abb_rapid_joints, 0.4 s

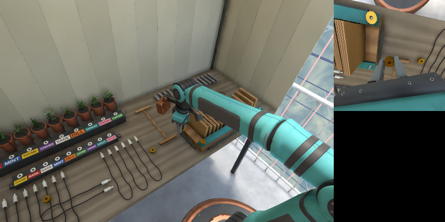R joints -13 -13 118 0 75 -23, 498 104 108, 0 0 -100, -60 80 0, 27. Base. Camera -26 397 805, 66 -27 -70, -36 -93 3
MoveAbsJ [-13.3,-13.3,118.3,-0.1,75.0,-23.3], vmax, fine, tool0;
g_MoveTo 26.6;
Set_base [0.0,0.0,0.0];

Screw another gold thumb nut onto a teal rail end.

MoveAbsJ [-10.7,-10.9,115.0,0.0,76.0,-44.5], vmax, fine, tool0;
g_MoveTo 0.0;
Set_base [0.1,0.1,0.0];
